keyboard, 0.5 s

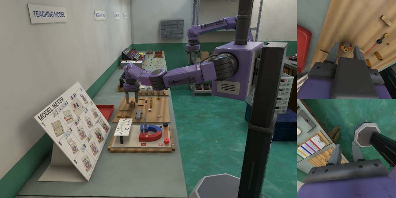R 306 314 1567, 0 100 0, 93 0 -37, 35. L -119 519 1345, 0 100 0, 95 0 32, 50. Base. Camera 558, -1 35 94, 100 2 0

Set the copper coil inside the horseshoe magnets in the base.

L> f1 x40
